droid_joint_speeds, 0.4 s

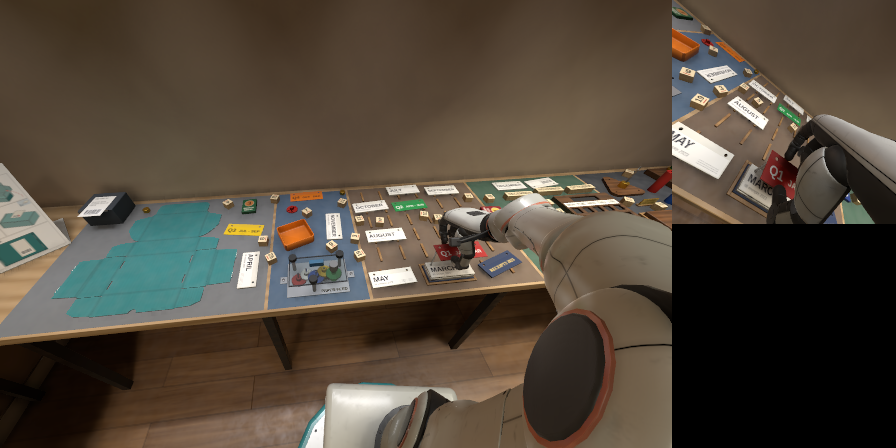R joints 30 -11 132 32 36 -78, 499 -154 872, 4 -7 -100, 99 12 4, 29, tips 22 32 158, 23 101 159, 9 64 89, -14 61 80, -31 59 73. Torso joints 362. Base. Camera 23 159 1433, 72 2 -69, 3 -100 0

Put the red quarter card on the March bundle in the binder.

[-0.04, 0.03, 0.00, -0.02, -0.04, 0.06, 0.90, 0.001, 0.002, -0.003, 0.000, 0.000, 0.000, 0.000, 0.000, 0.000, 0.000, 0.000, 0.000, 0.000, 0.000, 0.000, 0.000, 0.000, 0.000, 0.000]
